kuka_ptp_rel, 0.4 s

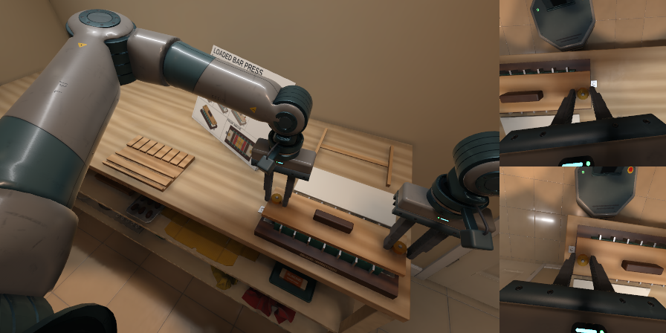R joints 85 52 -85 135 -92 93 93, 439 -228 83, 0 0 -100, 19 98 0, 36. L joints 101 24 -105 118 -86 76 -93, 490 57 84, 0 1 -100, 9 100 1, 36. Torso joints 695. Base. Camera 133 22 562, 67 20 -72, 29 -96 0

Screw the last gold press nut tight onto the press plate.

R: PTP_REL {A1 0.16, A2 -0.03, A3 -0.85, A4 0.03, A5 -0.41, A6 -0.39, A7 -48.77}
L: PTP_REL {A1 1.13, A2 -0.51, A3 -1.85, A4 -0.03, A5 0.18, A6 -1.59, A7 48.56}
SET_torso({t1 3.2})
